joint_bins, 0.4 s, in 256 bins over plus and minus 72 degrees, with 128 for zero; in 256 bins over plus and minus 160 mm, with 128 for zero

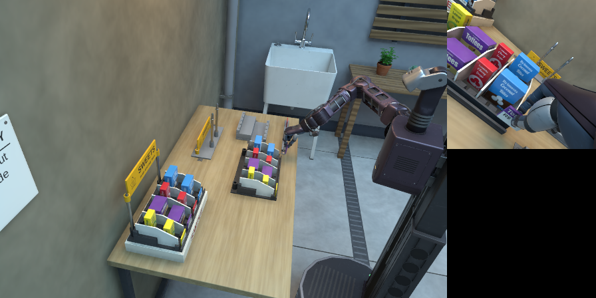R joints 98 55 -116 123 38 -50 78, 495 -135 98, 11 8 -99, 96 25 13, 0, tips 12 34 105, 13 46 106, 5 37 57, -8 33 52, -17 32 48. Torso joints 672. Base. Camera 228 1135 965, 35 -73 -58, -89 -45 4

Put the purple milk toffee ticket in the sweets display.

116 96 137 129 117 103 155 0 128 128 128 128 128 128 128 128 128 128 128 128 128 128 128 130 128 128 128
